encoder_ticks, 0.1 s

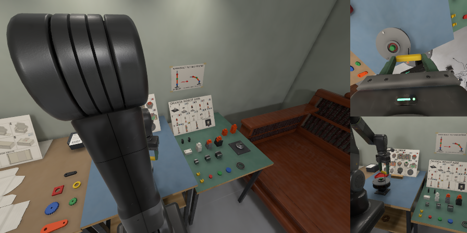R joints -4 10 118 0 52 -153, 344 -46 208, 0 0 -100, -39 -92 0, 71. Torso joints 482. Base. Camera -87 -29 740, 77 -27 -58, -33 -94 0
2004,2167,3389,2050,2636,306,71,482,0,0,2048

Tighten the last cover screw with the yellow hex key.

2005,2168,3389,2050,2635,296,61,482,0,0,2048
